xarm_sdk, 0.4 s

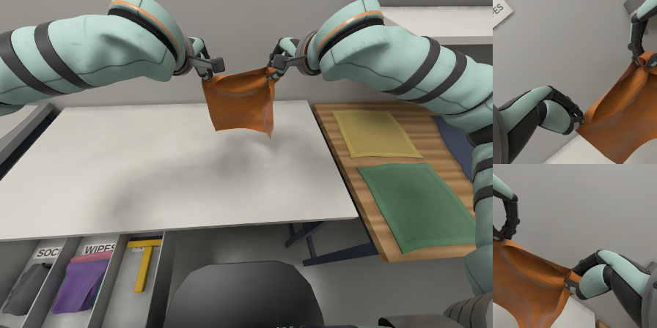R 571 -87 1106, 36 31 -88, 93 1 38, 0, tips 14 36 102, 18 47 104, 3 49 104. L 570 65 1105, 37 -17 -91, -93 -1 -37, 0, tips 13 -36 103, 17 -48 105, 3 -46 105. Base. Head -3 45. Camera 172 -3 1311, 56 -4 -83, -5 -100 1
right.set_servo_cartesian([570.8, -87.1, 1105.6, 156.8, -16.6, 97.4])
right.set_gripper_position(0)
right.move_thumb(14.0, 35.7, 102.2)
right.move_index(17.9, 47.3, 104.2)
right.move_middle(3.2, 49.2, 103.9)
left.set_servo_cartesian([569.9, 65.4, 1105.1, -157.9, -9.4, -93.4])
left.set_gripper_position(0)
left.move_thumb(13.3, -36.0, 102.9)
left.move_index(17.1, -47.5, 105.0)
left.move_middle(3.1, -46.5, 104.6)
base.move(0.0, 0.0, 0.0)
head.move(-3.0, 45.1)

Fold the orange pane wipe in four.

right.set_servo_cartesian([567.5, -87.3, 1107.3, 156.7, -16.6, 97.4])
right.set_gripper_position(1)
right.move_thumb(14.1, 40.9, 99.8)
right.move_index(17.5, 41.7, 102.0)
right.move_middle(3.3, 48.6, 103.8)
left.set_servo_cartesian([566.7, 64.6, 1106.9, -157.7, -9.4, -93.3])
left.move_thumb(14.5, -46.1, 98.8)
left.move_index(16.7, -38.7, 101.7)
left.move_middle(3.4, -44.0, 103.3)
base.move(-101.7, -29.4, 0.1)
